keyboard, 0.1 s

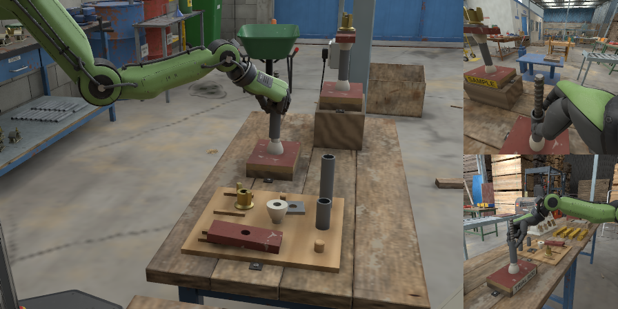R 108 384 1238, 14 86 49, 97 -1 -26, 12, tips 17 28 124, 15 65 125, 7 45 62, -10 43 56. Base. Camera 530, -1 38 93, 100 1 0

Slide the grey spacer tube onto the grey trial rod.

> f4 x12
